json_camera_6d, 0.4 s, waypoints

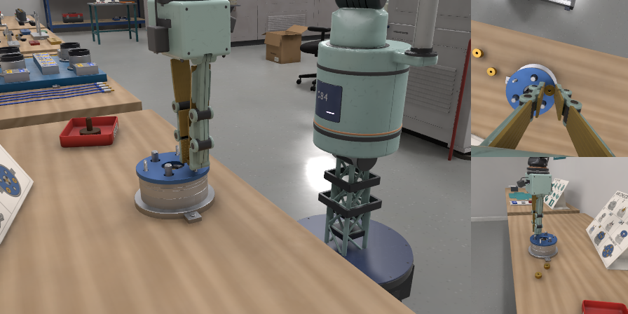R -69 -10 770, 1 93 37, 54 31 -78, 23. Camera 1231, -1 -93 -37
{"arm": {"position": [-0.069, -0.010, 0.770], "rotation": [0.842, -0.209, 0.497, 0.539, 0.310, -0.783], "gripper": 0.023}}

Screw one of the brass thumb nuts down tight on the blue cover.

{"arm": {"position": [-0.069, -0.005, 0.772], "rotation": [0.844, -0.210, 0.493, 0.536, 0.308, -0.786], "gripper": 0.017}}
